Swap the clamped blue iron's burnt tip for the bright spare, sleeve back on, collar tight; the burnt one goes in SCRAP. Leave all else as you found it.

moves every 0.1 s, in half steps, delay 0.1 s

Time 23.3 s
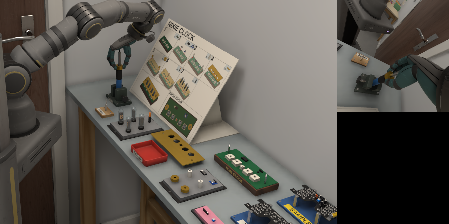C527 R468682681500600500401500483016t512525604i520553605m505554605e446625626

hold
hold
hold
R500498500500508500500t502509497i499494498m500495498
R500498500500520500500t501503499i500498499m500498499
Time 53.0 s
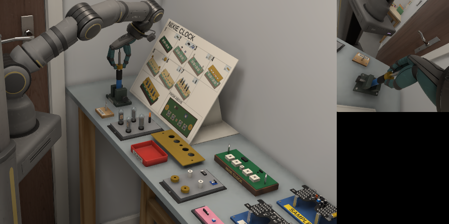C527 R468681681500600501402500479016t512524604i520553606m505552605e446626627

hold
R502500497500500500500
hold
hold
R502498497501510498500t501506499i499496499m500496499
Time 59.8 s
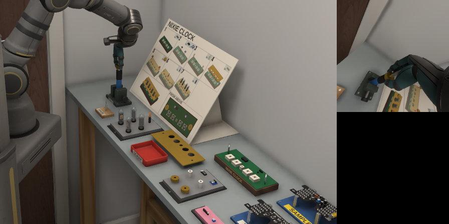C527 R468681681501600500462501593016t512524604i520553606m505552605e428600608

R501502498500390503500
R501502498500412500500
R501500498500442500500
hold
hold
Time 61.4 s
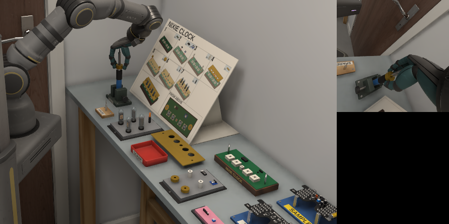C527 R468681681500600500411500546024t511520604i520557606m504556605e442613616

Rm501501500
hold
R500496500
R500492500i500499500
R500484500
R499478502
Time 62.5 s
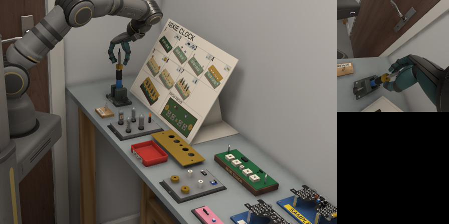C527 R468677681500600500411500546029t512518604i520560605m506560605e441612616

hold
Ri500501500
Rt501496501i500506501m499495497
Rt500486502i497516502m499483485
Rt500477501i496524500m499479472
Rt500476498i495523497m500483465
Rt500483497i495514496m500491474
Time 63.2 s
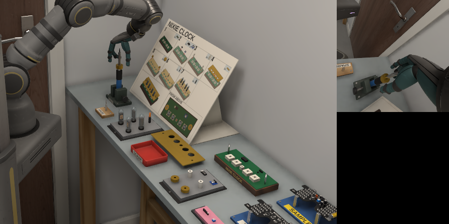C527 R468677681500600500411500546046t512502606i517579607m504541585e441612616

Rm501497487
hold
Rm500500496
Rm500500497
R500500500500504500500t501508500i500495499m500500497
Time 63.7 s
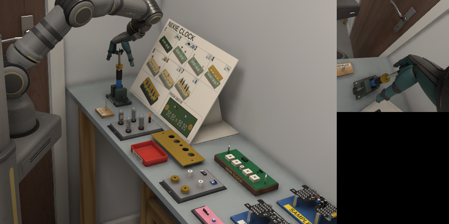C527 R468677681500600500411500546059t512490603i513585605m505536565e441612616

R502500501500514500500t501512496i500489492
R503498500500528500500t500516490i500488491
R503498500500542500500t500514488i500489487
R501498498500550500500t500512490i501491492
R501500498500554500500t501511494i501490495
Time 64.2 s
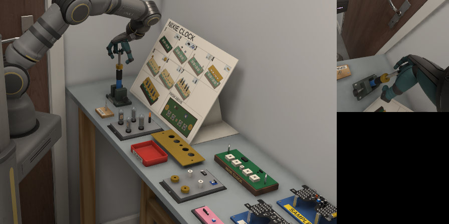C527 R468677681500600500420500560033t513508594i513570594m505536563e439610614

R501500498500556500500t501509498i501491499
R503500500500556500500t501510499i501489499
R502498501500556500500t501508500i501495500
R502498501500556500500i501495500
R500498500500556500500t499496499i500498499m500500499
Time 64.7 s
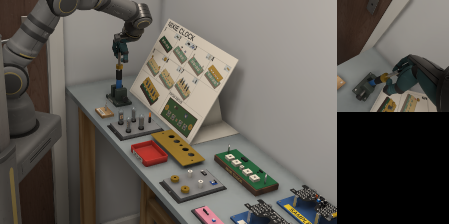C527 R468677681500600500451500587012t514522591i514557592m505536563e432603609

R500500500500556500500t499495500i500498500
R500500500500552500500t500501500
R499500502500544500500t500502500
R500500500500532500500t501504500
R500500500t500500499i500498499
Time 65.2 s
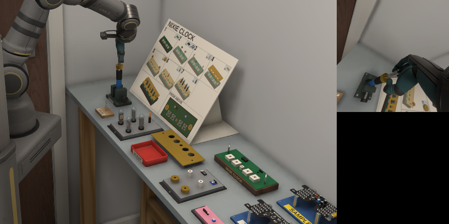C527 R468677681500600500486500599011t514522590i515555592m505536562e424598607

Rt501503499i501495498m500500499
Rt500506498i501493497m500500497
Rt500507498i501493497
Rt500499501i500503502m500501502
Rt500497502i499506503m500500502
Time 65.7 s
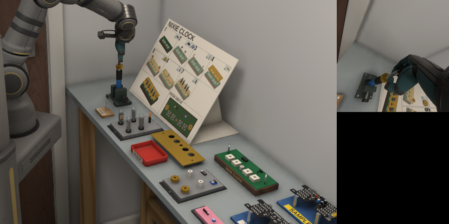C527 R468677681500600500491500600002t514528589i516549589m505536559e422597606

hold
Rm500500501
hold
Rt500503500i500497500
R500498503t500505500i500495500
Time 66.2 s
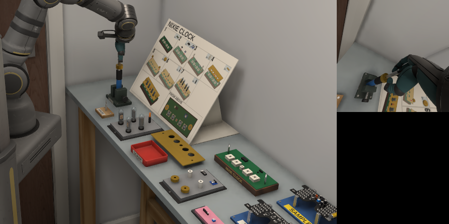C527 R468677681500600500491500600009t514524591i515555592m505536562e422597606

Ri500494500
Ri501494500
Ri501494500
R500498500i501494500
R500496500t500499499i500498498
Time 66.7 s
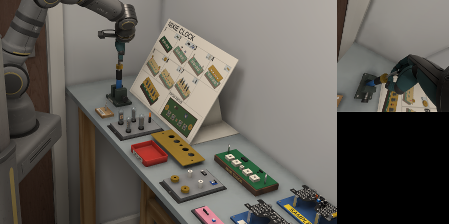C527 R468676681500600500491500600001t514528591i515548593m505536562e422597606

R500494500t501504497i501494496m500500498
R500492500t502509494i502491493m500500497
R500492500t501510494i502490493
R500492500t501511495i502488493m500500497
R500494500m500500497
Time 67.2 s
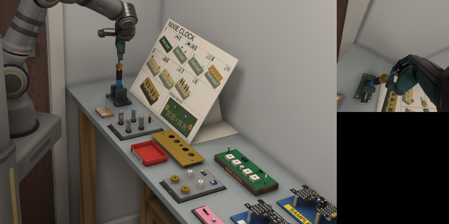C527 R468675681500600500491500600000t515529589i517546592m505536559e422597606

R500494500t502511495
R500492500m500500497
R500490500
R500484500
R500482500m500500498
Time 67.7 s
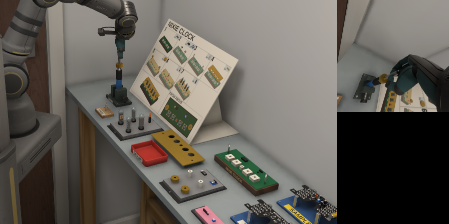C527 R468674681500600500491500600000t515529590i516546592m505536556e421597606

R500484500
R500490500
R500494500
Rm500501499
hold
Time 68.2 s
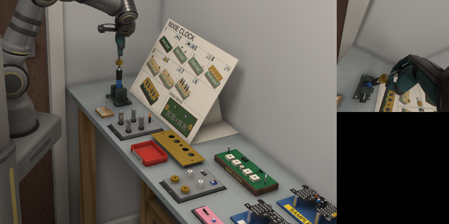C527 R468672681500600500491500600000t515529590i516546592m505536554e420597606

hold
hold
hold
hold
R500496500506500502500t501508497i501490494
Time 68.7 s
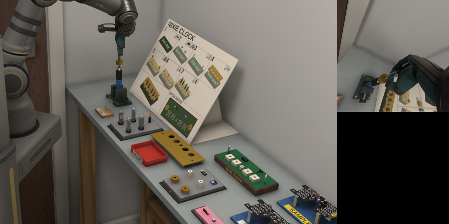C527 R468671681500600500491500600000t515529590i516546592m505537553e420597606

R502494501512500504500t501506498i501491495
R502486501t501505498i500493496
R502482501t501504498
R500480503i499495497
R500482503t501502499i501497498
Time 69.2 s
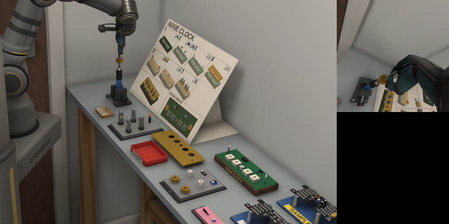C527 R468669682498600505491495599000t515529590i516545592m505537553e420596605

R500484503m500500501
R501486498m500500502
R501486496i500497498
R501486496
R501484498
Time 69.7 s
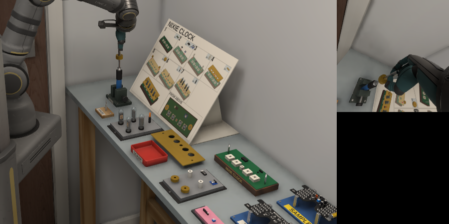C527 R468666681498600505491495599001t516528590i516545592m505537555e419596605

R500482503
R500478503
R500476503
R499476502
R499480502
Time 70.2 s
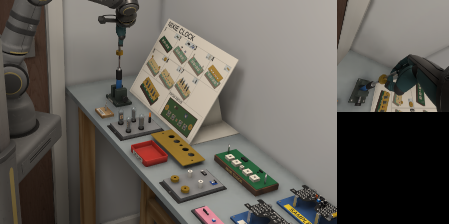C527 R468662681498600505491495599001t516528590i516545592m505537555e418595604

R502486501
hold
R502498501
hold
hold
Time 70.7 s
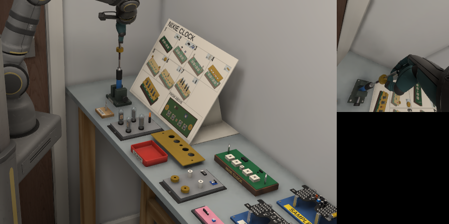C527 R468660682498600505491495599001t516528590i516545592m505537555e417595604

R500488500
R500472500
R497452500
R494444501
R488456503
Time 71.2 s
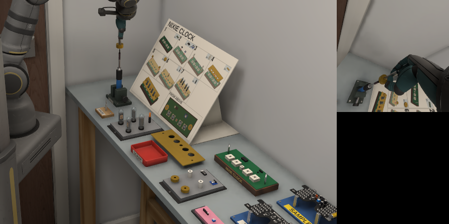C527 R468655682498600505491495599001t516528590i516545592m505537555e416595604

R479480505500498500500
R468522506497496500500
R457560508497494500500
R449592509496494499500
R441612509497494498500
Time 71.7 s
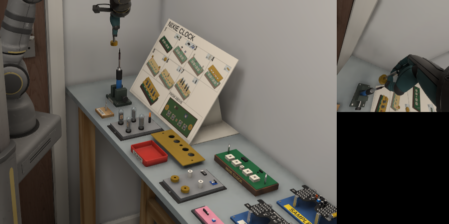C527 R462657683498600504488496599001t516528590i516545592m505537555e413594603

R439622509497494498500
R436626510497494498500
R436626510496494499500e532510514
R439624509496494499500
R448620507t499503499m500500501
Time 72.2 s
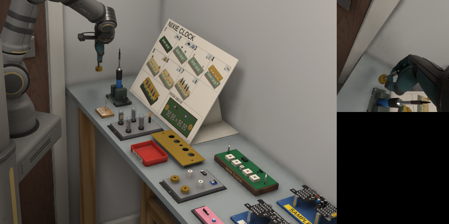C527 R449682685499600501484499599001t516528590i516545592m505537555e415595606

R461612506498496499500
R475594504
R489576502
R497554500
R500538500
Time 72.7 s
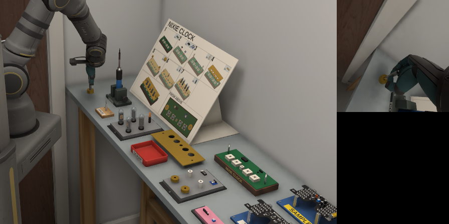C527 R442703685500600500482500598001t515528590i516546592m505537555e427600610

R502526501
R500520500
R500514500
hold
hold
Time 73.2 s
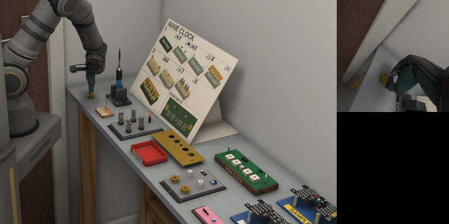C527 R442709685500600500482500598001t515528590i516546592m505537555e433604611

hold
Rt500501499i500499499
Rt500500501i500499500
Rt500499500i500501500
Rt500498500i500502500
Rt500498500i500503500
Rt500497500i500503500
Rt500497500i499505500m500500501
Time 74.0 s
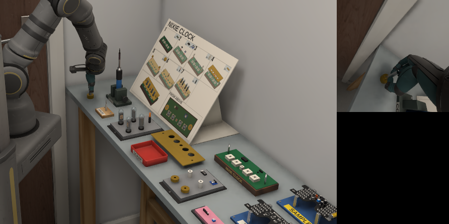C527 R442709685500600500482500598004t514526590i516548592m505537556e433604610

Rt500499500i499505500m500499504
Rt500501500m500500505
Rm500500505
R502494501m500500502
R502482501m500500502
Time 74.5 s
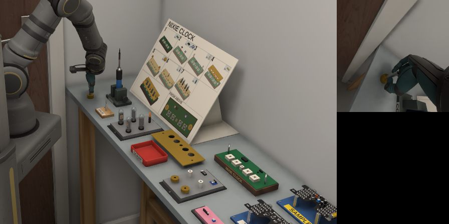C527 R442709685500600500482500598008t514525591i515554592m505537560e433604610

R500460503
R499432502
R499404502m500500501
R500382500
R503368500
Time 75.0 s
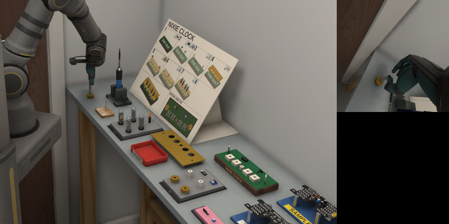C527 R443699686500600500482500598007t514525591i515554592m505537562e425599609

R507364498
R522370497
R548386493499504502500
R575406488499508502500
R598428485500510500500
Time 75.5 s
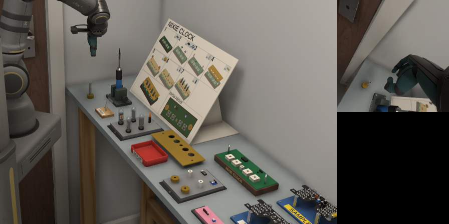C527 R445672685500600500482500598007t514525591i515554592m505537562e409593604

R602446486500510500500
R595462485500510500500
R573478489
R551498491498506499500
R531520495
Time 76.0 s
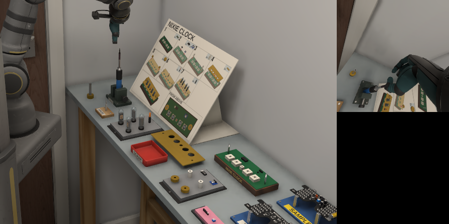C527 R463661682499600500489500599007t514525591i515554592m505537562e415595604

R516538499
R506548502
R502552501
R500548500
R500540500
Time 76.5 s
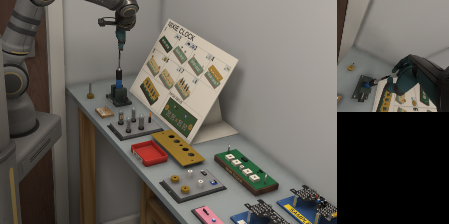C527 R468668681500600500490500600007t514525591i515554592m505537562e420596605

R500526500
hold
hold
hold
hold
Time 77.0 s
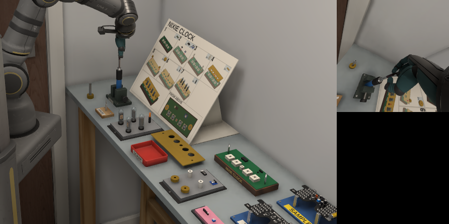C527 R468673681500600500490500600007t514525591i515554592m505537562e421597606

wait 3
R500500503t501504500i501495500
hold
R499502502502500501500t500504500i500495500
R499500502i501495500
R500498500t500502500i501495500
R502494501t500497500i501495500
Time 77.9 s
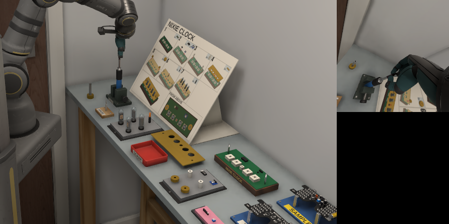C527 R468673681500600500491500600000t515529591i516547592m505537562e421597606

R502490501t500499499i500499499
R500486500t500502498i500498498m500500498
R500482500m500500497
R500480500t500504499i500497499
R500480500m500500497
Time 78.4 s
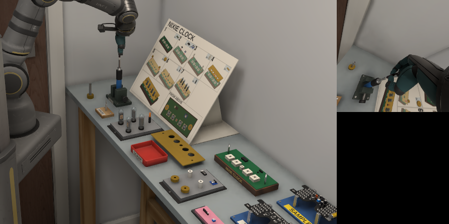C527 R468671681500600500490500600000t514529590i516545591m505537560e421596606

R500478500m500500497
R502476501i501497498
R502476501m500500497
R502480501t501503499
R500484500
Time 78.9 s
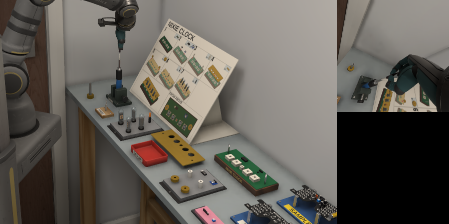C527 R468666681500600500490500600000t514530590i516544591m505537556e419596605

hold
R499494502
hold
hold
R502498501
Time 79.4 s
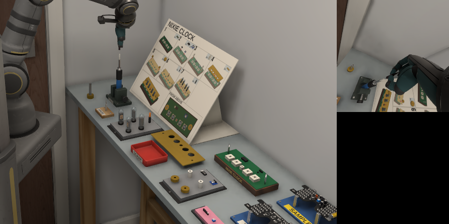C527 R468664682500600500491500600000t515530590i516544591m506537555e418596605

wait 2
R500500500
R500494500
R501482498
R505472489
R513470472
R525482449
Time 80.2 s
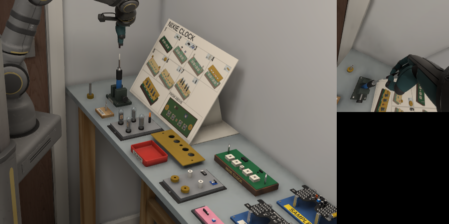C527 R468662681500600500490500600000t515530590i516544591m506537555e418595605

R536506424
R545528404
R550542391
R552546385
R555548381
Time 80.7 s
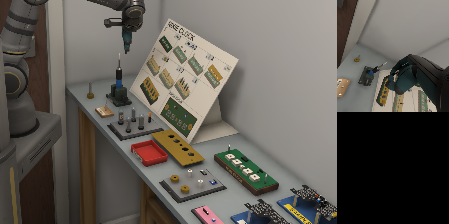C527 R475663665500600501491499600000t515530590i516544591m506537555e417595601

R555548381
R555550381
R555550381
R555548381
R555548381e550524465
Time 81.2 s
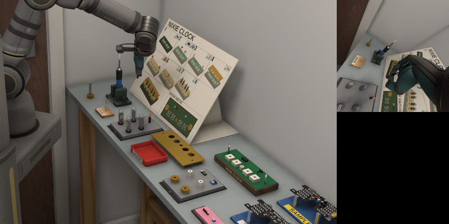C527 R487673640499600501490499600000t515530590i516544591m506537555e423596597

R555548381
R555550381
R555550381
R555548381
R554548383
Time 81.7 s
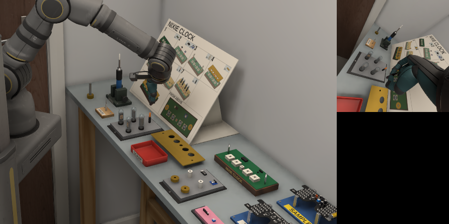C527 R498684615499600501490499600000t515530590i516544591m506537555e434603589

R554546386
R550546391
R544546406
R533548428
R521544454
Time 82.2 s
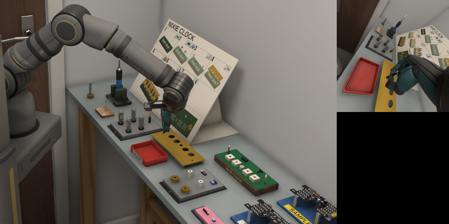C527 R508693593499600501490499600000t515530590i516544591m506537555e446614580

R511536478
R503524492
R500514500
hold
R500500503498500499500
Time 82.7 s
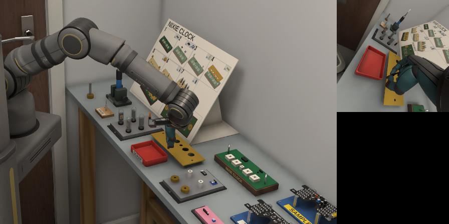C527 R512701585499600501490499600000t515530590i516544591m506537555e450621577

hold
hold
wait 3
R499498504
hold
hold
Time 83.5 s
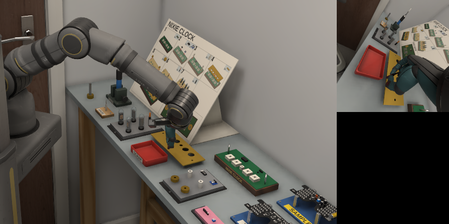C527 R512701585500600500490500600000t515530590i516544591m506537555e449620577

hold
hold
R492496507
R485494514
R472492529
R460492540
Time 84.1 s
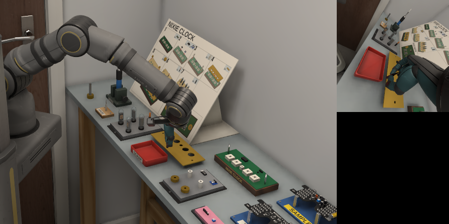C527 R510700587500600500490500600000t515530590i516544591m506537555e449619578

R455496544
R458502541
R468506531
R476506522
R488502513
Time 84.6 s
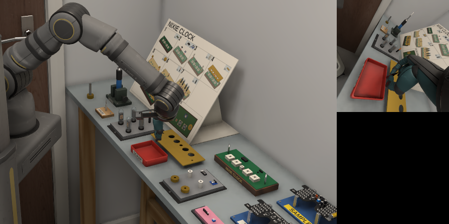C527 R502700594500600500490500600000t515530590i516544591m506537555e444612581

hold
hold
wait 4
R494504495
R488512489
R485528487
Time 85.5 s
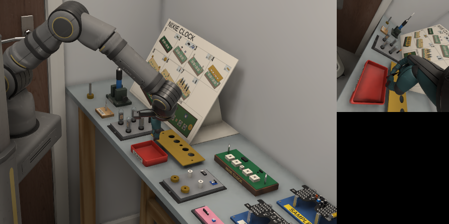C527 R501701595500600500490500600000t515530590i516544591m506537555e443611581

R487544488
R490548493
R494546498
R497534500
R499524502
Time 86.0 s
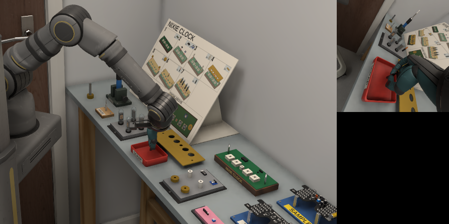C527 R499709593500600500490500600000t515530590i516544591m506537555e444613579

R500512500
R499506502
hold
hold
Rt501504499i500498500
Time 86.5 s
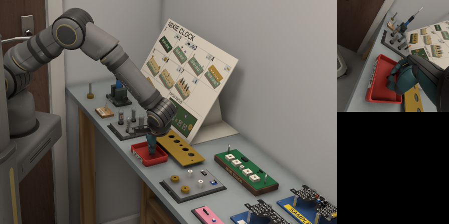C527 R499712593500600500490500600000t515530590i516544591m506537555e446615579

hold
Rt501502499i500499499
Rt500499500i500499499
Rt500498500i500500499
Rt500498500i500501500
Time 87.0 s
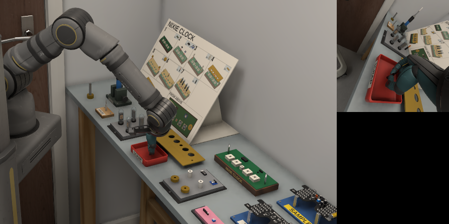C527 R499712593500600500490500600000t515530590i516545592m506537555e446615579

Rt500497500i500503500
Rt500497500i500503500
Rt500496500i500505500
Rt500499500i499505500m500500503
Rm500500505
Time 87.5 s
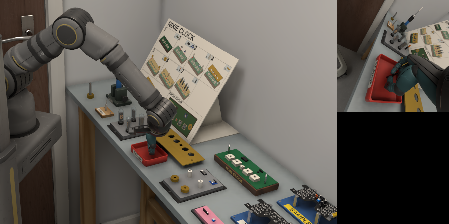C527 R499712593500600500490500600004t515526590i516548591m506537555e446615579

Rm500500505
R502492501m500500504
R502480501i500501500
R502458501
R499434502m500500501
